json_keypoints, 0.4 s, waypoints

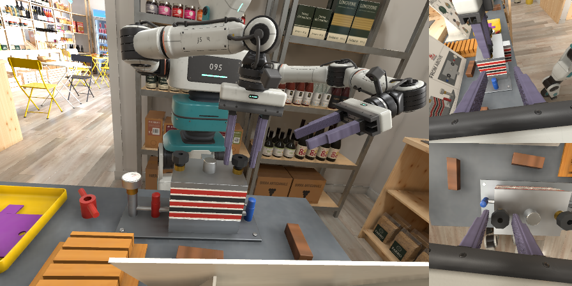R 551 -32 1041, 0 0 -100, -29 -96 0, 48. L 541 140 1095, -15 -85 -50, -98 18 0, 56. Base. Camera 955 -232 1265, -87 29 -39, 26 96 12
{"right": {"points": [551.1, -32.4, 1161.4, 561.3, 0.6, 1041.6, 541.3, -64.6, 1041.3]}, "left": {"points": [559.7, 242.0, 1154.8, 504.2, 146.3, 1094.7, 578.6, 132.9, 1095.1]}, "base": [0.0, 0.0, 0.000]}

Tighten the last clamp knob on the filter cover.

{"right": {"points": [551.7, -32.0, 1161.7, 546.3, -18.6, 1041.8, 556.8, -44.7, 1041.7]}, "left": {"points": [559.8, 242.0, 1154.8, 504.3, 146.3, 1094.7, 578.7, 132.9, 1095.0]}}
